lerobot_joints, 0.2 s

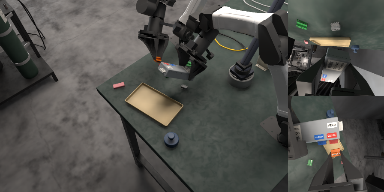R joints 7 -40 137 43 69 97, 292 -170 174, 55 43 -71, 80 -2 60, 25. L joints 83 30 78 70 144 83, 218 -88 102, 81 8 -58, -4 100 8, 57. Camera 644 444 873, -24 -55 -80, -85 52 -10
{"right_j1.pos": 6.6, "right_j2.pos": -39.5, "right_j3.pos": 136.9, "right_j4.pos": 42.8, "right_j5.pos": 68.6, "right_j6.pos": 96.7, "right_grip.pos": 34, "left_j1.pos": 83.4, "left_j2.pos": 30.3, "left_j3.pos": 78.5, "left_j4.pos": 70.0, "left_j5.pos": 144.4, "left_j6.pos": 82.7, "left_grip.pos": 76}

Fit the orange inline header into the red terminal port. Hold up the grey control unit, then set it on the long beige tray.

{"right_j1.pos": 7.7, "right_j2.pos": -40.3, "right_j3.pos": 138.1, "right_j4.pos": 41.3, "right_j5.pos": 69.3, "right_j6.pos": 98.1, "right_grip.pos": 20, "left_j1.pos": 83.4, "left_j2.pos": 30.3, "left_j3.pos": 78.5, "left_j4.pos": 70.0, "left_j5.pos": 144.4, "left_j6.pos": 82.7, "left_grip.pos": 63}
